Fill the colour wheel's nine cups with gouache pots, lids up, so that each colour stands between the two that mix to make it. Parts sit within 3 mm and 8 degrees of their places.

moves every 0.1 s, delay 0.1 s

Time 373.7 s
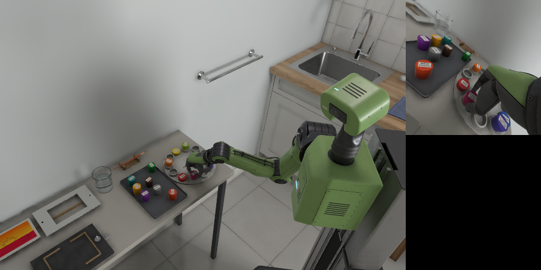C541 R500769497495600504421493561017t515524624i515567625m507545563r490542556e591749485

R500499500t500504499i500497499r500501500
Rt500499500i500501500r500499500
R500497500t500498500i500502500r500499500
R500490499500501501500t500496500i500503500
R496483498t500496500i500504500
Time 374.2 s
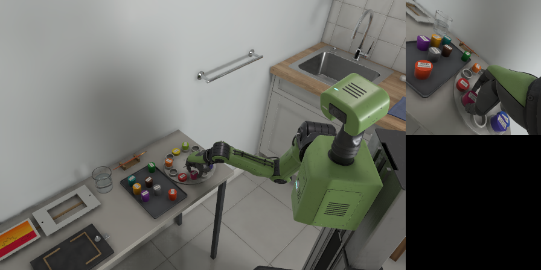C541 R500767497494600504421493561021t515522624i515570625m507545563r490542556e590749485

R482482490500496500500t500497500i500504500m500500501r500500501
R467485480500489499500i500503500m500499505r500499505
R458492474500485499500i500502500m500500506r500498506
R454497472500484500500m500500506r500498506
R454499472500485501500m500500506r500499505
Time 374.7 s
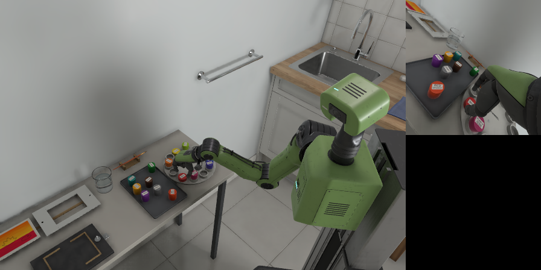C541 R482761487495600503411494545025t515519624i515574625m507544569r490540562e571749474

R454500472500486501500i500501500m500499505r500500504
R453500471500486500500
R454500472500487500500
R458501474500490501500
R465502478500492501500
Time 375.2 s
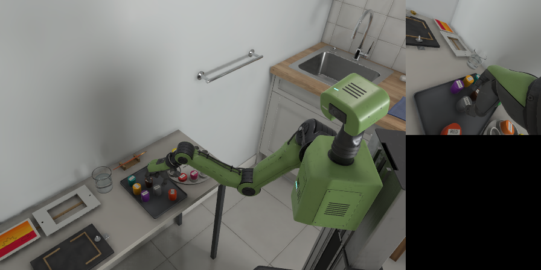C541 R456761472494600502403494521026t515519624i515575625m507543574r490540566e551741462

R476505485500494501500
R487507491
R495505496500499500500
hold
hold
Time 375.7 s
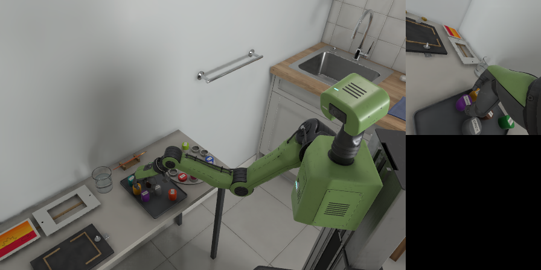C541 R449763468494600501401494515026t515519624i515575625m507543574r490540566e546738459

hold
R500505499
R500510499
R500512499500500500500
R500513500t500504500i500496500
R501511500t500505500i500495500
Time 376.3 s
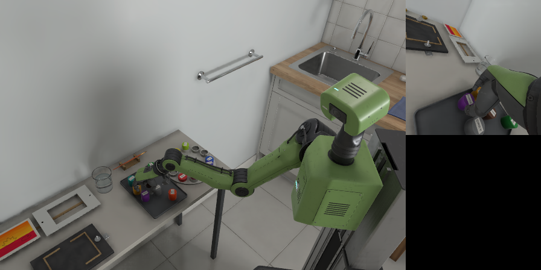C541 R449767468494600501401493515025t515519624i515575625m507543574r490540566e547739458

R500507500
Rt500504500i500495500
R500500500t500499500i500499500
Rt501504499i501494499
Rt501510498i502490498m500500497r500500497
R500498500t501514497i502487497
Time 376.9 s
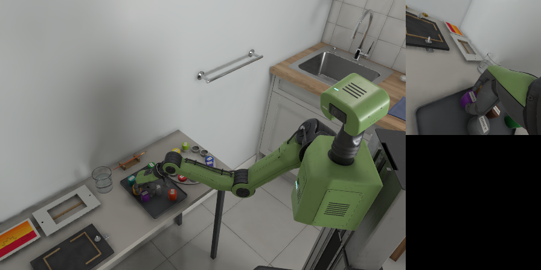C541 R449770468494600501401493515018t515524624i515569625m507543574r490540566e547739458

R500490500m500500497r500500497
R501479500t501514497i501487497m500500497r500500497
R505467503500501500500t501513497m500500497
R512461507500503500500m500500497r500500497
R527471516500507500500m500500497r500501497
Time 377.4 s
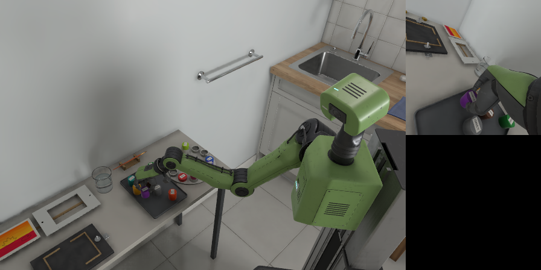C541 R451759469493600501402493517016t515525624i515568625m507543568r490540561e546738460

R540486525500510500500
R546496528500512500500m500500497r500501497
R548500529500514499500
R548501529500515499500
R547501529500516500500m500501498r500501499
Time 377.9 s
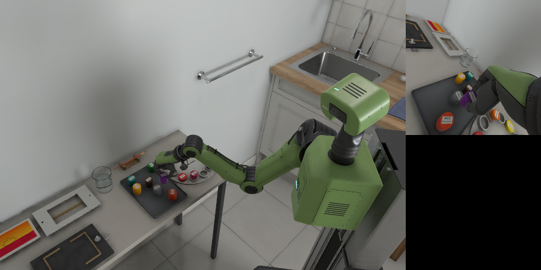C541 R474753482493600503407493537016t515525624i515568625m507543565r490541557e564746472

R547501529500517499500
R547501529500518499500
R544501527500519500500
R542501526500519499500
R537505523500517499500
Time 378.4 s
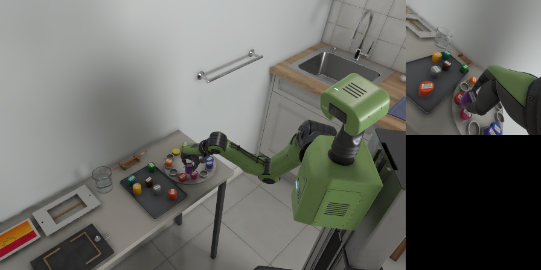C541 R496753495494600504422493563016t515525624i515568625m507544563r490542556e580747485

R531509520500514499500
R520513513500508500500
R509515506500502500500
R503510502
hold
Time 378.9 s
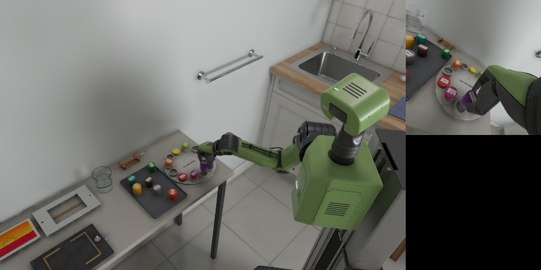C541 R511759503495600505437493577016t515525624i515568625m507544563r490542556e595744495

R500501500
hold
hold
R500505499500499500500
R501511499500497500500
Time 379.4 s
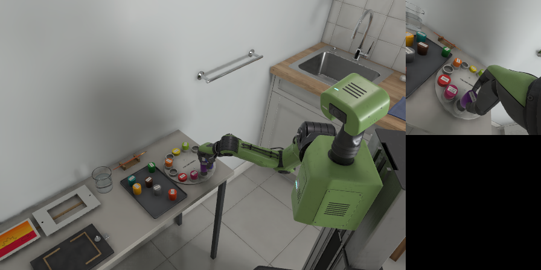C541 R511760503495600505436493577016t515525624i515568625m507544563r490542556e596744494

R501513500500497500500
R500512500500497500500
R500513500500497500500
R500512499500497500500
R500509499
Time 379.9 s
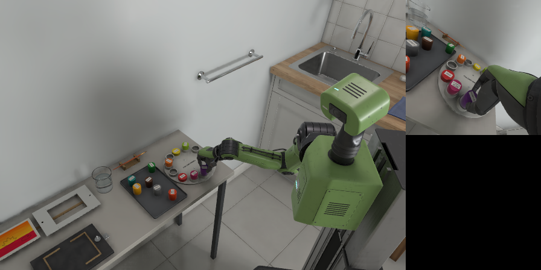C541 R511767503495600505432493573016t515525624i515568625m507544563r490542556e600745493

R500505500500499500500
R500502500
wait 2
Rt500507499i501493499
R500500500t500499500i500499500
Rt500498500i500501500
R500498500t500497500i500503500
R500492500500502500500t500497500i500504500
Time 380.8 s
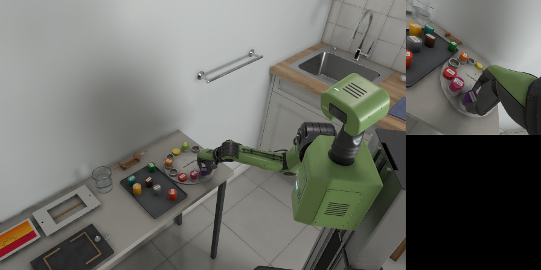C541 R511769503495600505431493572019t515523624i515570625m507544563r490542556e601745493

R498485498t500496500
R490482490500497500500i500503500m500499503r500499503
R481483481500491500500m500499506r500499505
R475489475500486500500m500501507r500498507
R472496472500484500500m500500506r500499506
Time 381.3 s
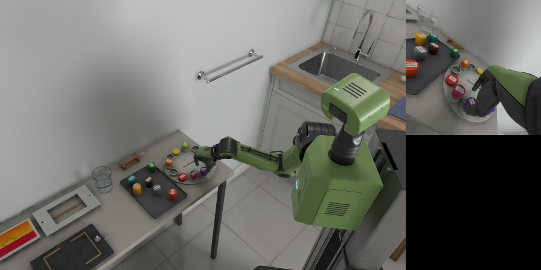C541 R505761498495600505426493567025t515519624i515575625m507543567r490541560e591748487

R471499470500483500500m499500506r500499505
R469500468500483500500
R467500467500483500500t500499500
R467501466500484500500r500500501
R470502469500486500500
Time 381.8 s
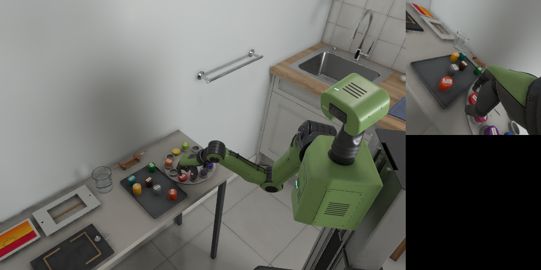C541 R488761481494600503408493540025t515519624i515575626m506543574r490540566e575751470

R475503473500488501500
R483505482500492501500
R490506490500496500500
R496504495
hold
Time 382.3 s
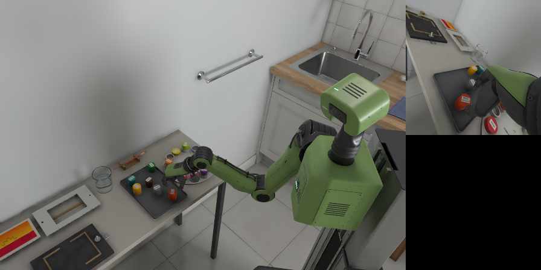C541 R478763471494600502403494524026t515518624i515575626m506543574r490540566e569751462

R500501499500500500500
hold
hold
R501504500
R502509499
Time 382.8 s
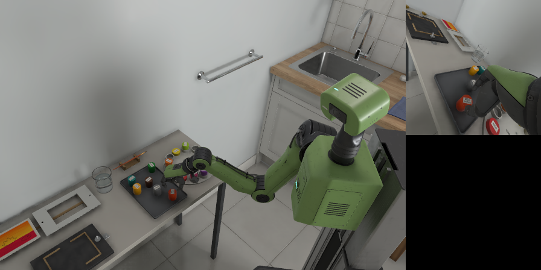C541 R477764471494600502403494524026t515518624i515575626m506543574r490540566e569751462

R501512499500499500500
R500512499t500504501i500495500
R501511500
R500507500t500505500i500494500
R500503500t500505500i500495500
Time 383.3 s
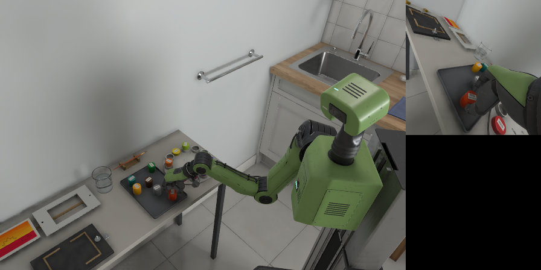C541 R478770471494600502403494523020t515522625i515571626m506543574r490540566e572752461

Rt500505499i500495499r500500499
Rt501510498i501490498m500500498r500500497
Rt501514496i502485496m500500497
R500498500r500500497
R500490500t501514497i502485496m500500497r500500497
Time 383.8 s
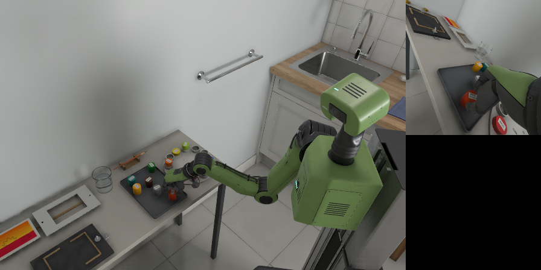C541 R478770470494600502403494523016t515525624i515569625m506543571r490540563e572752461

R500480501500501501500m500500497
R499468505500503500500m500500497r500500497
R499461511500505500500m500500497r500501497
R498470526500510500500
R497486541500515499500m500500497r500501497
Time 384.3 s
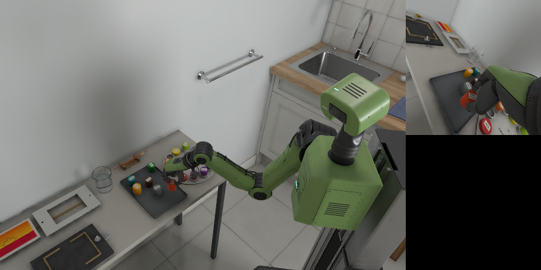C541 R477754476493600502405493532016t515525624i515568625m506543567r490541559e565748467

R497495549500518500500
R497500550500518500500m500500497r500501498
R497505546500516500500
R498509540500513500500
R499513526501507500500m500502499r500501499
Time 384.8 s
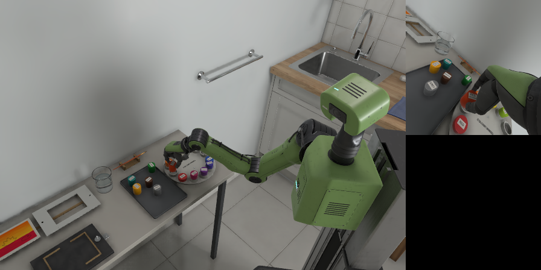C541 R476756501495600504420494559016t515525624i515568625m506543564r490542556e564743483

R500514512
R501509503
hold
hold
hold
R501506500
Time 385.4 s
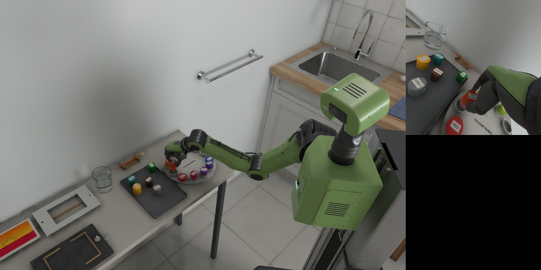C541 R476760504495600504421493560017t515525624i515568625m506545563r490543555e566743484

R501511499
R501513499500499500500
R500512499
R500512499500499500500
R500512499500499500500
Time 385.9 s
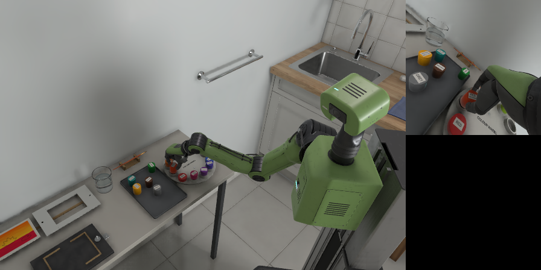C541 R476765504495600504420493560017t515525624i515568625m506545563r490543555e568744483

R500509500
R500505500
hold
R500501499
hold
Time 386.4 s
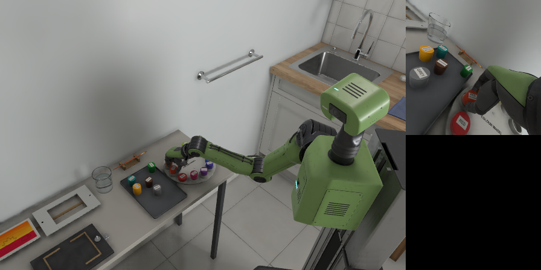C541 R476769504495600504419493559017t515525624i515568625m506545563r490543555e569745482

hold
Rt501511498i501489498
R500499500t500504499i500496499
Rt500499500i500501500
R500497500t500498500i500502500
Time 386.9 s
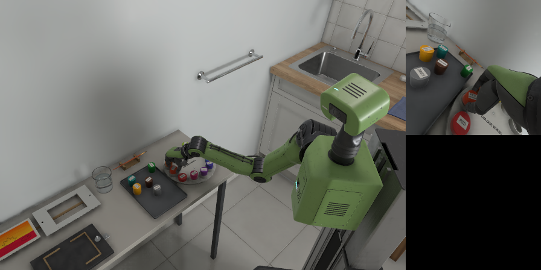C541 R476769504495600504419494559018t515524624i515569625m506545563r490543555e569745482

R500490499t500497500i500503500
R497483497t500496500i500504500
R484482488500495500500t500495500i500504500m500499505r500498505
R469484477500489500500m500498507r500499505
R461491471500486500500t500498500m500498507r500499505
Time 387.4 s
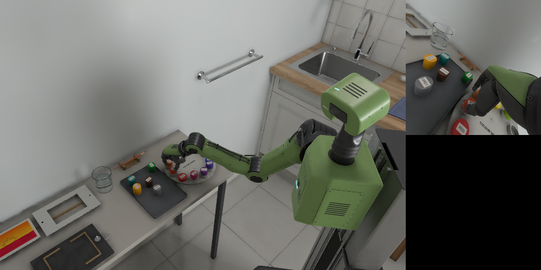C541 R472762501494600504416493554025t515519624i515574625m506545565r490542558e565744481

R457497468500485500500m500500506r500499506
R457500467500486500500m500500505
R458500468500487501500r500499504
R461501470500488501500r500500502
R467502474500490501500
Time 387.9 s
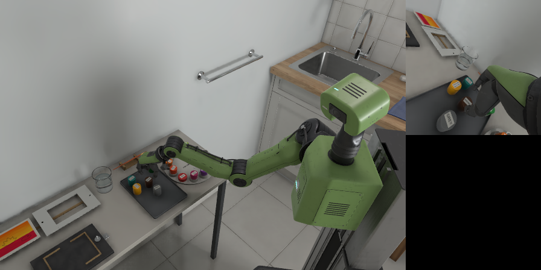C541 R446761482494600502404494528026t515518624i515575626m506543574r490540565e543734467

R477504482500494501500
R487506490500497500500
R495504495
R499501498500500501500
hold
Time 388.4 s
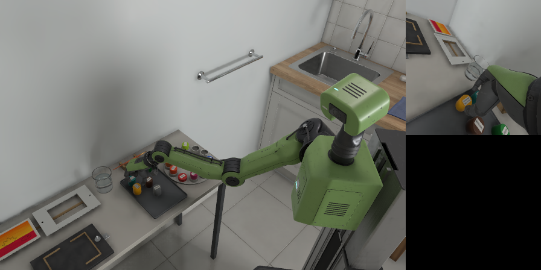C541 R439763477493600502403493522026t515518624i515575626m506543574r490540566e538730464

hold
R500505500
R501510500
R501513500
R500513500500500500500t500504500i500495500
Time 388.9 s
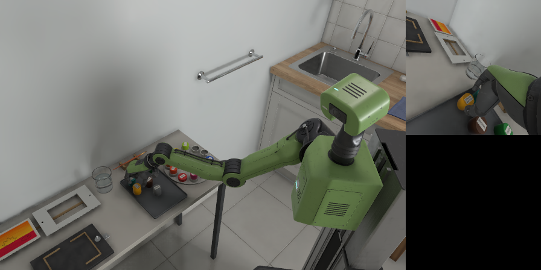C541 R439766477493600502403493522026t515518624i515575626m506543574r490540566e538731463

R500510499t500505500
R500506499t500505500i500494500
R500503500t500505500i500495500
Rt500501500i500498500
Rt501506499i501493499m500500499r500500499
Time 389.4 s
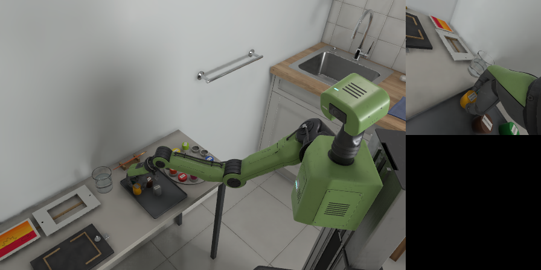C541 R439770477493600501403493522017t515524624i515569626m506543573r490540565e539731463

Rt501511498i501488497m500500497r500500497
R500499500t501514497i501485496
R500491500m500500497r500500497
R501480501t501515496i502486496m500500497r500500497
R503467504500501500500m500500497
R506460511500504500500m500500497r500500497
R514470526500508500500
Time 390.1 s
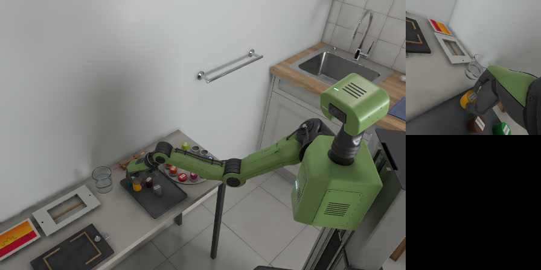C541 R440759478493600502403493524016t515524624i515568625m506543568r490541561e538730465

R523486539500513500500m500500497r500501497
R527497545500515499500
R527499546500516499500m500500497r500501498
R527499546500517500500
R527500546500517500500m500501498r500501499
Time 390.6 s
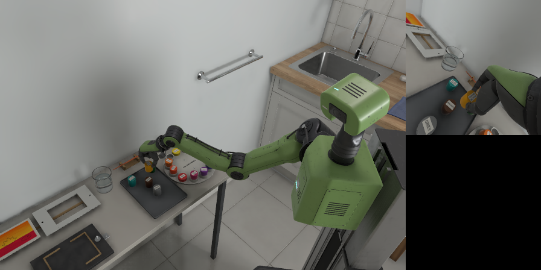C541 R453753500494600503413493548016t515524624i515568625m506543565r490542557e547733479

R527500547500517500500
R527500547500517500500
R525505542500516500500
R521509535500513499500
R513513523500508499500
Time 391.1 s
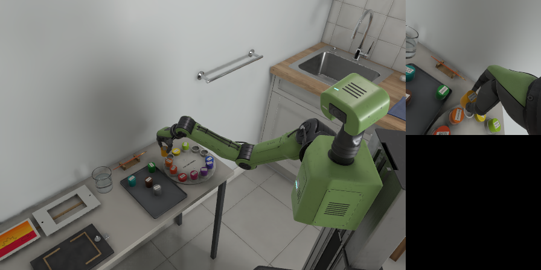C541 R467754522495600505430493571016t515524624i515568625m506544563r490543556e555733490

R506514510
R503509503
hold
hold
R500500500
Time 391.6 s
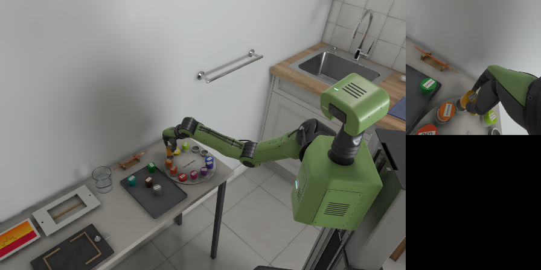C541 R470759528496600505435494576016t515524624i515568625m506544563r490543556e559734493

R500501500
R500505499500499500500
R500510499
R500512499500499500500
R500512500500499500500
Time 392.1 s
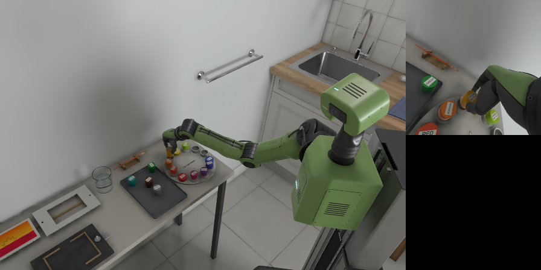C541 R470763528496600505434494575016t515524624i515568625m506544563r490543556e559735492

R500512500500498500500
R500512500
R500508499500499501500
R500505499
R500502500
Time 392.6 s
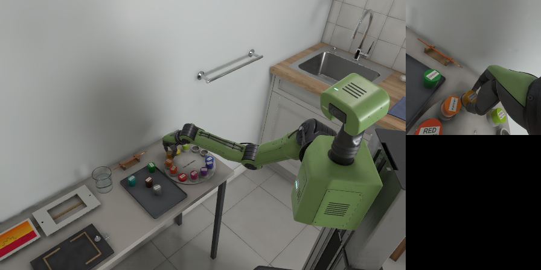C541 R470769528495600505433493574016t515524624i515568625m506544563r490543556e561736492

hold
hold
Rt500511498i501489498m500501500
R500499500t500504499i500496499m500501500
Rt500499500i500501500m500499500
R500497500t500498500i500502500m500499500
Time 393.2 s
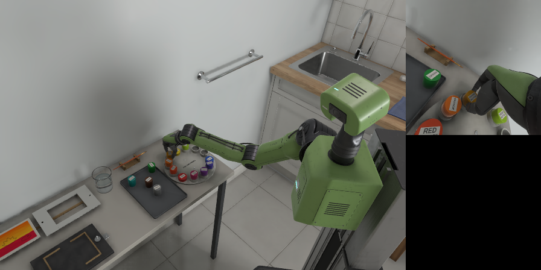C541 R470769528495600505433493574018t514523624i515569625m506545563r490543556e561736492

R500492500t500497500i500503500
R499486498t500496500i500504500
R490482489500497500500t500496500i500505500m500500505r500499504
R479483479500492500500m500500506r500498506
R471490472500488500500m500501507r500498507
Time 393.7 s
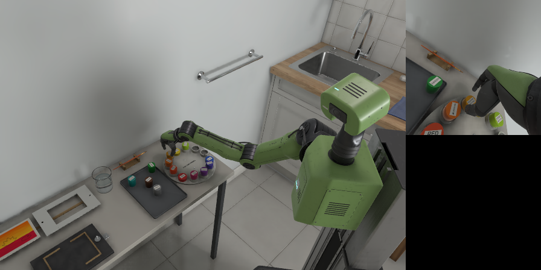C541 R467762525495600505430493572025t514519624i515574625m506544565r490542558e559735491

R468497469500486500500m500500506r500499505
R471500471500487500500t501500500m500500505r500500504
R477502476500490500500
R485505484500493500500
R491506491500496500500m500500501
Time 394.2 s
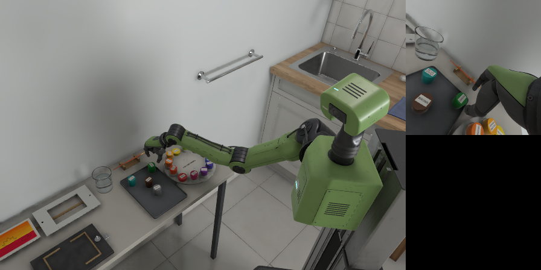C541 R452762510495600504416493554026t515518624i515576625m506544573r490541566e546731481

R496504496
hold
hold
hold
R500505499
R501510499500499500500
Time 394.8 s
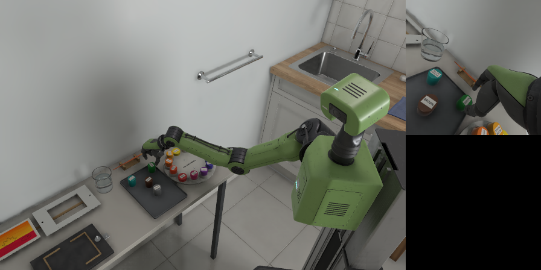C541 R451763509494600504415493553026t515518624i515576625m506544574r490541566e545731480

R501513499
R500512499t500504500i500495500
R500510500t500505500
R500507500i500494500
Rt500504500i500495500
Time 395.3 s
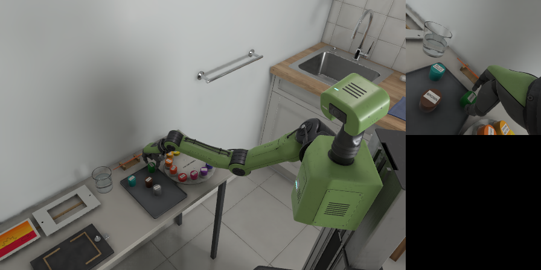C541 R451769509494600503415493552022t515521624i515572626m506544574r490541566e546732480

Rt500503500
Rt500504499i501494499
Rt500509498i501490497m500500497r500500497
R500499500t501513497i502486496
R500491500m500500497r500500497
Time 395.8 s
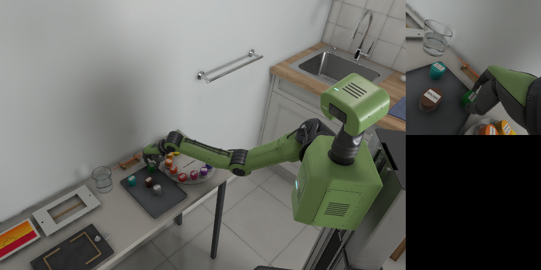C541 R451770509494600503415493552017t515524624i515568625m506544573r490541564e546733480

R501479500500501500500t501515497i502487497m500500497r500500497
R505466503500503500500m500500497
R511460508500506500500m500500497r500500497
R524471518500510500500t501514497m500500497r500501497
R537487528500515500500
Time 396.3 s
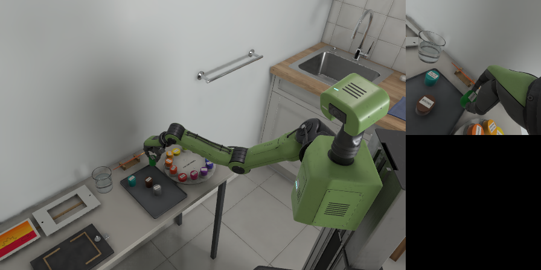C541 R455755512494600504419493558016t515525624i515568625m506544568r490541560e548732484

R542496532500517500500t501513497m500500497r500501497
R542499532500518500500
R540500530500518499500m500500497r500501498
R538500528500518499500
R536500526500519500500
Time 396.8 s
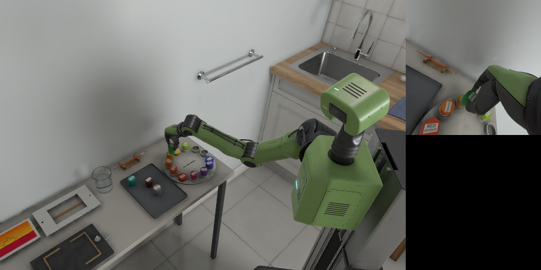C541 R477753528496600506442493581016t515525624i515568625m507544564r490542556e564734497

R534500525500519500500m500501499
R531500524500518499500
R529501522500518499500
R527504520500517500500
R523508517500514500500
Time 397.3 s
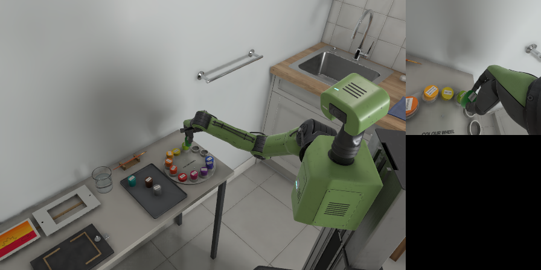C541 R493754539498600506470493595017t515525624i515568625m507545563r490543556e572732504

R515512512500508499500
R508514506500503499500
R503509502
R501503500
hold
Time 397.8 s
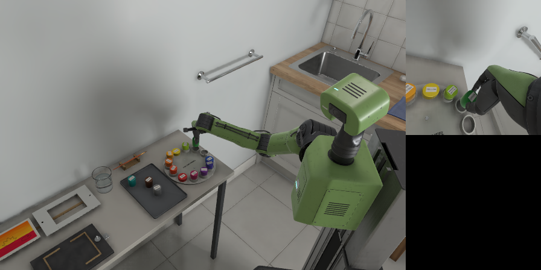C541 R501760545499600507484493598017t515525624i515568625m507545563r490543556e577732507

hold
R500505499500499500500
R501510498500497500500
R501512498500497500500
R500512499500497500500
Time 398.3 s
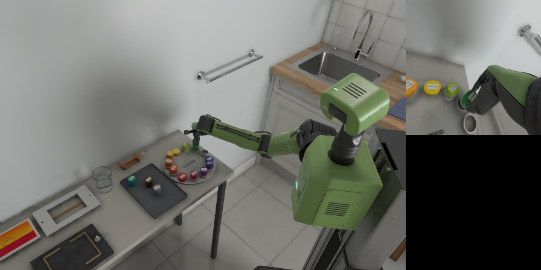C541 R501763544499600507481493598017t515525624i515568625m507545563r490543556e579733506

R500512500500497500500
R500512500500498500500
R500509499500498500500
R500505499
R500503499
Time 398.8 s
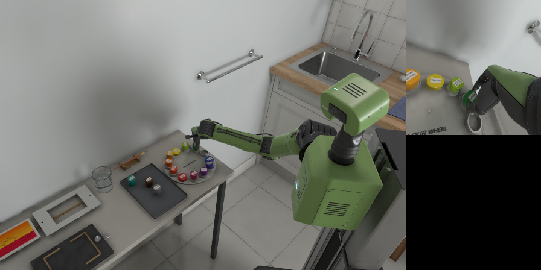C541 R501768544499600507477493597017t515525624i515568625m507545563r490543556e581734505

hold
hold
R500499499t501510498i501489498
Rt500503499i500496499
Rt500499500i500501500
R499497500t500497500i500502500
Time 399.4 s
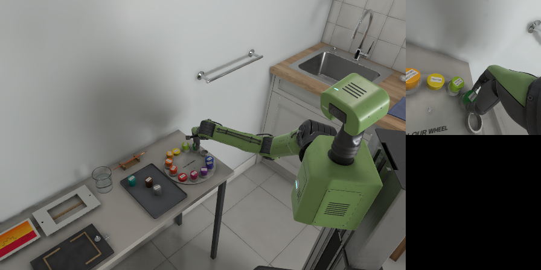C541 R501769544499600507477493597018t515524624i515569625m507545563r490543556e581734505

R499490499500502500500t500497500i500503500
R497483498t500496500i500504500
R489482490500495500500t500496500i500504500m500499505r500499504
R479485482500488500500m500499506r500499505
R475492478500484500500m500500506r500499505
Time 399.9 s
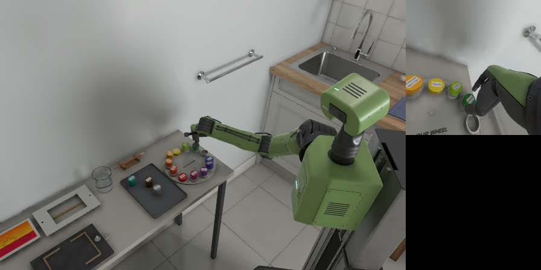C541 R497762541498600506473493596025t515520624i515575626m507544565r490542558e576734504

R473497477500482500500m500500506r500499505
R472500476500481500500m500500505r500499505
R470500475501482500500m500499504r500499504
R469500474501482499500
R468500472501482499500m500500501
